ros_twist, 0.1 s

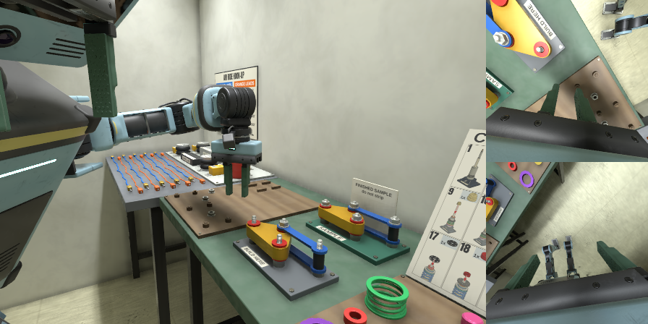R 398 -168 311, 0 0 -100, 0 -100 0, 110. L 478 288 97, 0 0 -100, -96 30 0, 30. Base. Camera 558 -380 317, -9 97 -22, 100 9 -1

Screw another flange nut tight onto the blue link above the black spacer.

right_twist: {linear: {x: 0.000, y: 0.000, z: 0.000}, angular: {x: 0.00, y: 0.00, z: 0.00}}
right_gripper: {position: 0.110}
left_twist: {linear: {x: -0.109, y: 0.095, z: 0.006}, angular: {x: 0.00, y: -0.01, z: 1.74}}
left_gripper: {position: 0.030}
cmd_vel: {linear: {x: 0.000, y: 0.000}, angular: {z: 0.00}}
